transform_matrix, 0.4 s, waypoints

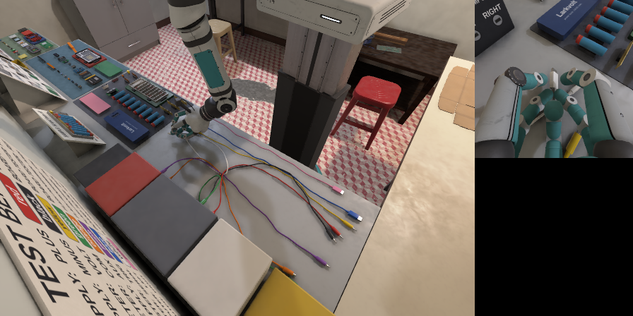R 473 -213 34, 54 -56 -63, -78 -5 -63, 23, tips 0 -29 146, 28 -9 147, 5 6 146, 12 -17 93, -8 -3 146. Base. Camera 717 393 669, -40 -44 -80, -72 70 -3
matrix: -0.323 -0.777 0.541 0.473 -0.826 -0.047 -0.561 -0.213 0.461 -0.628 -0.627 0.034; gripper: 0.023; thumb: 0.000 -0.029 0.146; index: 0.028 -0.009 0.147; middle: 0.005 0.006 0.146; ring: 0.012 -0.017 0.093; little: -0.008 -0.003 0.146
base: 0.000 0.000 0.000

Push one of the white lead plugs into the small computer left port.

matrix: -0.201 -0.771 0.604 0.450 -0.870 -0.144 -0.472 -0.199 0.451 -0.620 -0.642 0.034; gripper: 0.021; middle: 0.004 0.004 0.145; little: -0.006 -0.002 0.145
